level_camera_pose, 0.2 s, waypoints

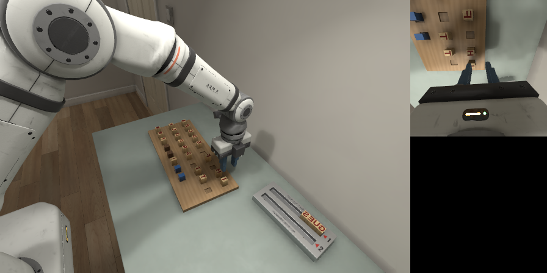R 83 494 437, 1 100 0, 86 -1 50, 32. Base. Camera 1417, 1 65 76, 100 -1 0
R521623359501600500586499550032 B500500500

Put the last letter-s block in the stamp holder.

R509623368501600500587499548032
